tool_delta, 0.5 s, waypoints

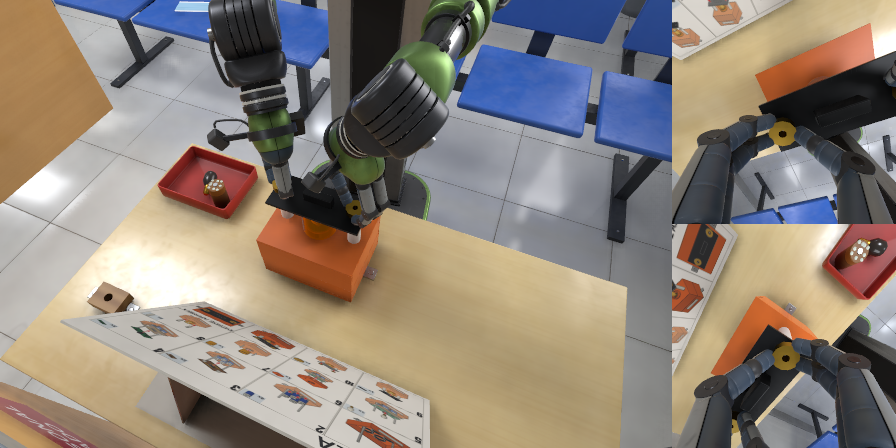R -96 503 428, -1 100 3, -29 -3 96, 18, tips 0 -18 144, 12 17 145, -12 18 145. L 20 503 380, 2 100 -3, -62 3 78, 18, tips 0 18 144, 12 -17 145, -12 -16 145. Base. Camera 693, -1 82 57, 100 2 0

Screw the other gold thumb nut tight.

R499501499500503417508t500495501i500505500m500504500 L501501498500497417508t500503500i500495500m500496501 B500500500
